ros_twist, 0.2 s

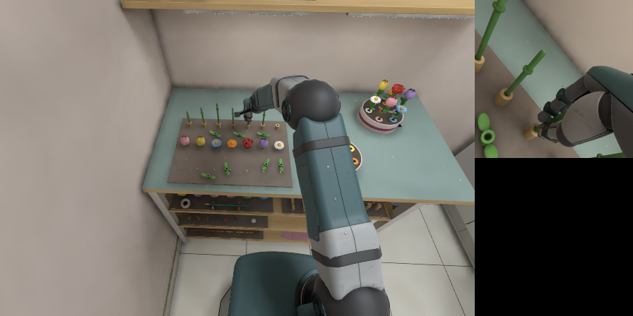R 716 233 66, 0 0 -100, 95 31 0, 0, tips 15 39 125, 25 54 126, 7 53 126. Camera 11 183 790, 56 8 -82, 14 -99 0

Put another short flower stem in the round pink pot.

twist: {linear: {x: 0.000, y: 0.000, z: 0.000}, angular: {x: 0.00, y: 0.00, z: 0.00}}
gripper: {position: 0.001}
thumb: {thumb_x: 0.000, thumb_y: -0.007, thumb_z: -0.002}
index: {index_x: -0.004, index_y: 0.012, index_z: -0.004}
middle: {middle_x: -0.004, middle_y: 0.003, middle_z: -0.002}
